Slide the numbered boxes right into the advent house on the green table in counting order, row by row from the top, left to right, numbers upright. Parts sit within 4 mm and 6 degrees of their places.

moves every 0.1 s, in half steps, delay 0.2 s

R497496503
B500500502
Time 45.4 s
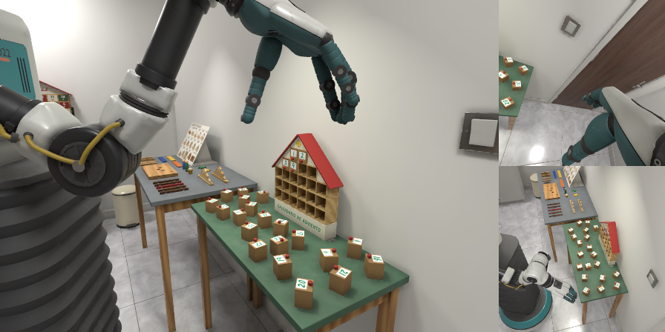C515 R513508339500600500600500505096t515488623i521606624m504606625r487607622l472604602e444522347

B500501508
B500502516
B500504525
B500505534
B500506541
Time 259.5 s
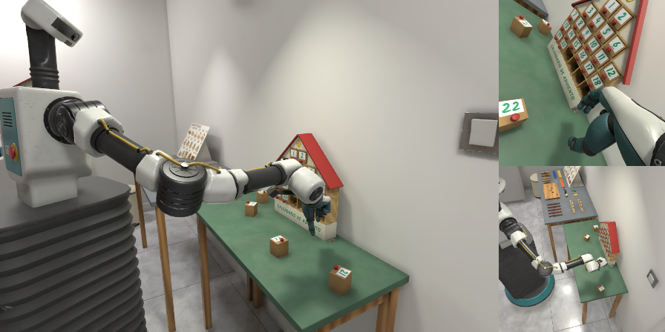C515 R551601447518597514533481593053t515513624i524580625m506580625r490540566l479539559e463547385

B496476503
B498487502
hold
hold
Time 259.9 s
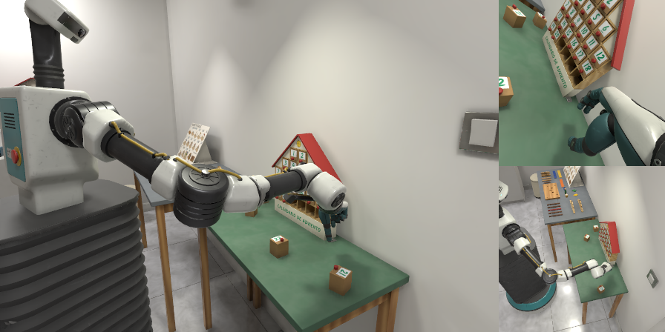C515 R560602440517597514532481593053t515513624i524580625m506580625r490540566l479539559e473546376

hold
hold
hold
hold
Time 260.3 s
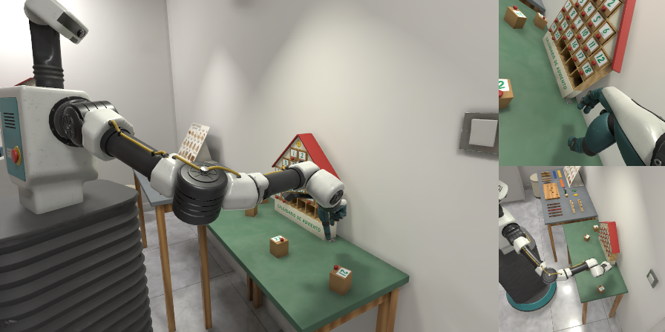C515 R559601441518597514531481593053t515513624i524580625m506580625r490540566l479539559e474546376

hold
hold
R499496479500508508500
R503496455501516521500
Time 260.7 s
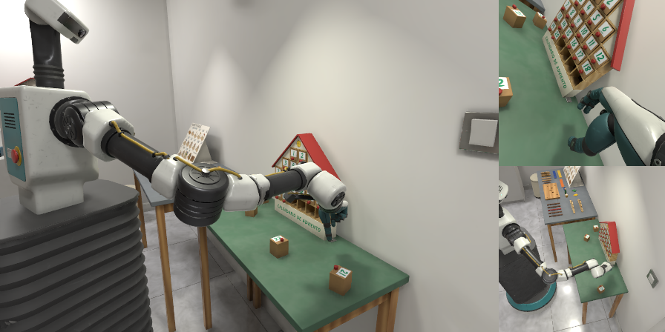C515 R559601440518597514532481593053t515513624i524580625m506580625r490540566l479539559e474546376

R506498425502524532500
R506502409503530538500
R503508398502536540500
R497516398504538540500
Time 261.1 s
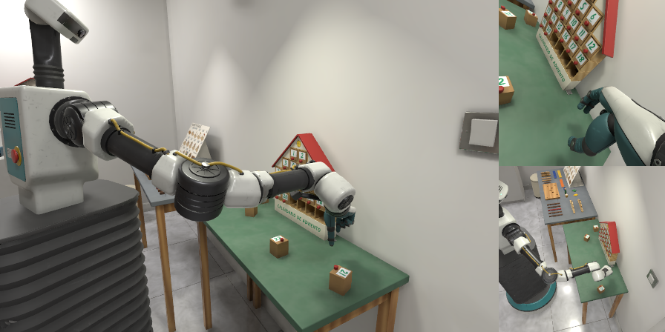C515 R560602431505599514544486588053t515513624i524580625m506580625r490540566l479539559e474544375

R492522409504534534500
R488526431504526526500
R491518463502516515500
R493504486
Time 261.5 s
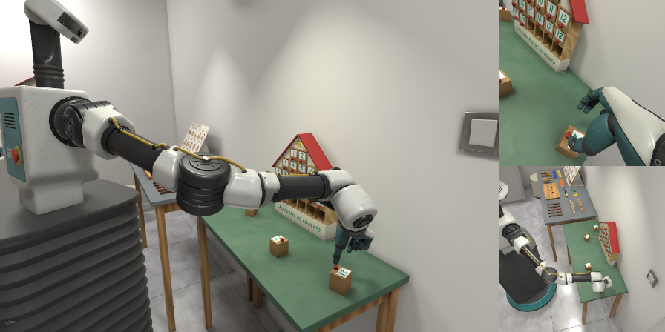C515 R560606412484597518566497575053t515513624i524580625m506580625r490540566l479539559e475541375

hold
hold
hold
hold
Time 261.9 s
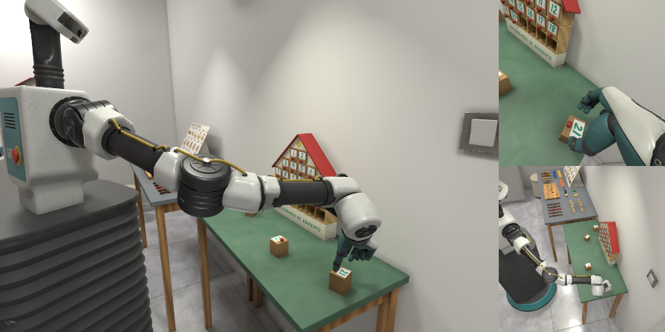C515 R559608409480596520570500572053t515513624i524580625m506580625r490540566l479539559e475542375

hold
R494494500
hold
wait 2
R492516498
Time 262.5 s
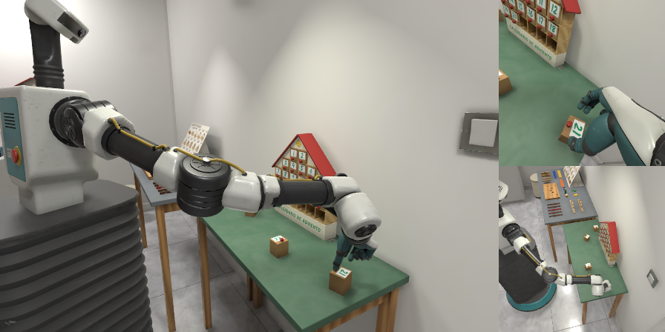C515 R559608409480596520570500572053t515513624i524580625m506580625r490540566l479539559e475541375

R490534498498502500500
R490548500
R494542500t500505500i499495500m500495500
R493532502
R494516500t500505500i500495500
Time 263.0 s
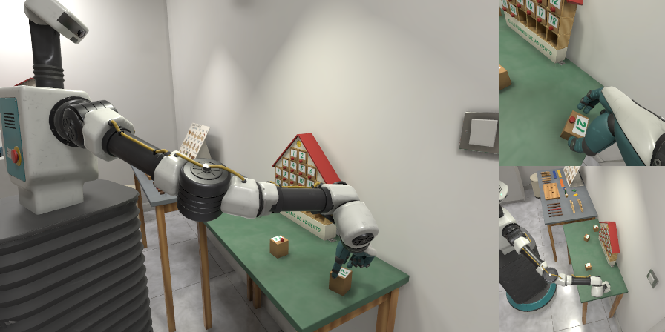C515 R558615408480596519570500571052t515513624i524580625m506580625r490540566l479539559e475547379

R494504500t500504500i500496500m500495500
R494500500t500501500i500500501m500499500
R494498500t500507499i499497500m500497499r500500499
R494494499t501514498i499494499m500495499r500500497l501501498
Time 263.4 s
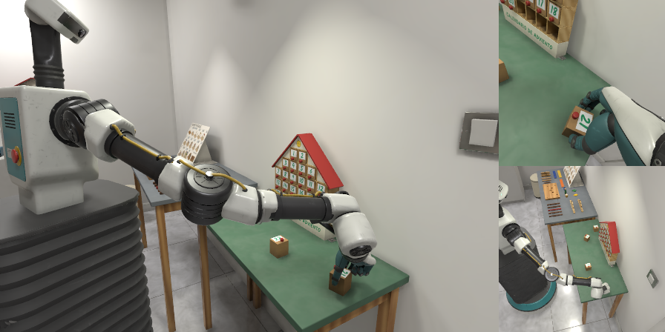C515 R558619409480596519570500571044t515517625i524576625m506576625r490540566l479539559e475549381

R494482499t501517497i499492498m500493498
R495466503500498498500m500493498r500500497l501501497
R498444526499486489500t501517497i500491499m500491498r500500497
R499426551497472479500l500500498
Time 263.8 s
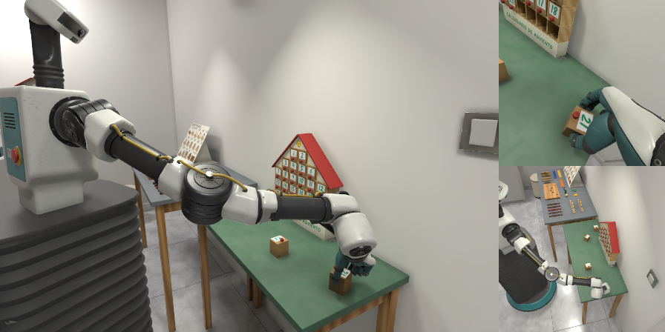C515 R558618408480596519570500571041t515519624i523575625m506575625r490541564l479539558e475548381

R497418578495462470500r500500497l500500498
R492418589496456466500i499491498l500500498
R487430594497456462500
R482442595498456458500t501518496r500501497l500501498
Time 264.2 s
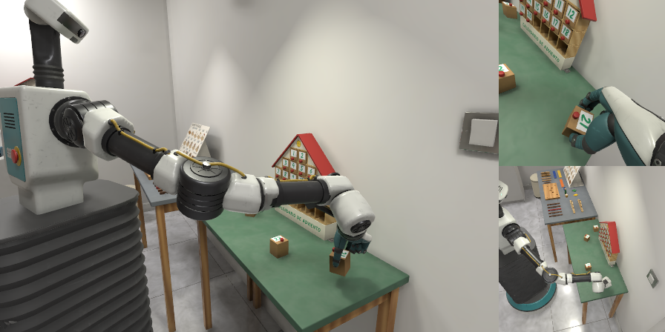C515 R559605419491599514555493583040t515519624i524574626m507574625r490540560l479540555e475541375

R474462595497458456500
R468478593499460456500
R463492592501462457500r500501498l500501498
R458498593501464455500
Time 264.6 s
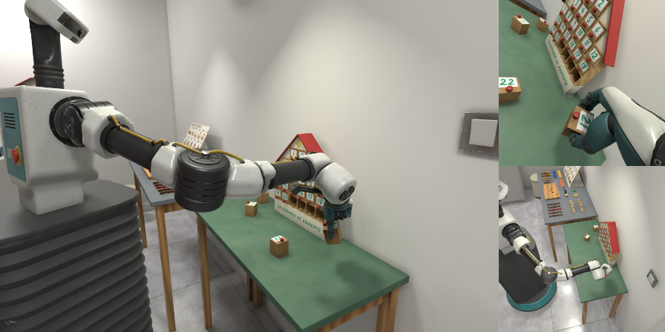C515 R557595437515598512525484596040t515519624i524574625m507574625r490541557l479541552e475538372

R454502594502466451500
R450506593504466450500
R445508589506468450500
R442510591509472449500
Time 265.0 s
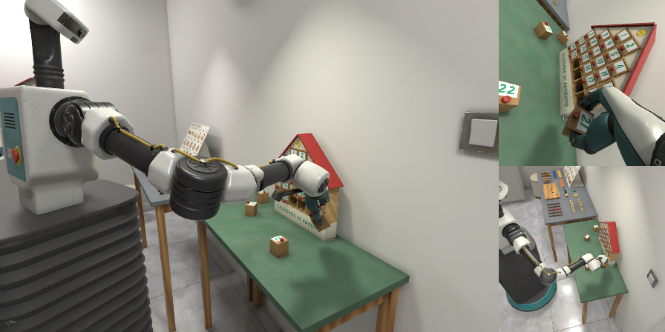C515 R551595453538591518499481598040t515519624i524574625m507574625r490542556l478542551e473543372

R441512595509478447500
R446514600510484445500
R450514609505490446500
R455516614500496451500
